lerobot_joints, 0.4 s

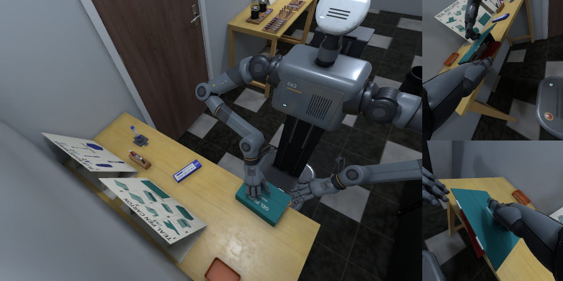R joints 28 58 -73 133 16 -57 65, 391 -35 77, -12 11 -99, 88 47 -5, 0, tips 67 95 80, 27 81 105, 6 85 111, -16 79 106. L joints 11 94 -83 135 -34 -18 87, 261 182 34, -5 -7 -100, -73 68 -1, 28, tips 58 -103 74, 33 -143 97, 6 -152 102, -22 -144 97. Torso joints 665. Base. Camera 784 109 1021, -41 -41 -81, -59 80 -10
{"right_j1.pos": 28.3, "right_j2.pos": 57.7, "right_j3.pos": -72.8, "right_j4.pos": 133.0, "right_j5.pos": 15.6, "right_j6.pos": -57.1, "right_j7.pos": 64.9, "right_grip.pos": 0, "right_thumb_x.pos": 66.6, "right_thumb_y.pos": 94.9, "right_thumb_z.pos": 79.6, "right_index_x.pos": 27.2, "right_index_y.pos": 80.8, "right_index_z.pos": 104.8, "right_middle_x.pos": 5.6, "right_middle_y.pos": 85.0, "right_middle_z.pos": 110.6, "right_ring_x.pos": -15.8, "right_ring_y.pos": 79.3, "right_ring_z.pos": 105.6, "left_j1.pos": 11.4, "left_j2.pos": 94.0, "left_j3.pos": -83.2, "left_j4.pos": 135.4, "left_j5.pos": -34.3, "left_j6.pos": -17.8, "left_j7.pos": 87.5, "left_grip.pos": 29, "left_thumb_x.pos": 58.1, "left_thumb_y.pos": -103.0, "left_thumb_z.pos": 73.9, "left_index_x.pos": 33.3, "left_index_y.pos": -142.7, "left_index_z.pos": 96.7, "left_middle_x.pos": 5.6, "left_middle_y.pos": -152.3, "left_middle_z.pos": 102.0, "left_ring_x.pos": -21.9, "left_ring_y.pos": -144.2, "left_ring_z.pos": 97.0, "t1.pos": 664.8, "forward.pos": 0.0, "left.pos": 0.0, "turn_left.pos": 0.0}

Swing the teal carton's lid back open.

{"right_j1.pos": 34.6, "right_j2.pos": 64.4, "right_j3.pos": -75.2, "right_j4.pos": 128.9, "right_j5.pos": 31.2, "right_j6.pos": -41.6, "right_j7.pos": 49.5, "right_grip.pos": 0, "right_thumb_x.pos": 66.6, "right_thumb_y.pos": 94.9, "right_thumb_z.pos": 79.6, "right_index_x.pos": 27.1, "right_index_y.pos": 80.5, "right_index_z.pos": 104.5, "right_middle_x.pos": 5.6, "right_middle_y.pos": 84.8, "right_middle_z.pos": 111.5, "right_ring_x.pos": -15.7, "right_ring_y.pos": 79.3, "right_ring_z.pos": 105.5, "left_j1.pos": 20.6, "left_j2.pos": 103.0, "left_j3.pos": -84.0, "left_j4.pos": 141.3, "left_j5.pos": -20.1, "left_j6.pos": -14.5, "left_j7.pos": 82.5, "left_grip.pos": 29, "left_thumb_x.pos": 58.2, "left_thumb_y.pos": -102.9, "left_thumb_z.pos": 73.9, "left_index_x.pos": 33.3, "left_index_y.pos": -142.7, "left_index_z.pos": 96.7, "left_middle_x.pos": 5.6, "left_middle_y.pos": -152.4, "left_middle_z.pos": 101.9, "left_ring_x.pos": -21.4, "left_ring_y.pos": -143.6, "left_ring_z.pos": 97.6, "t1.pos": 665.0, "forward.pos": 0.0, "left.pos": 0.0, "turn_left.pos": 0.0}
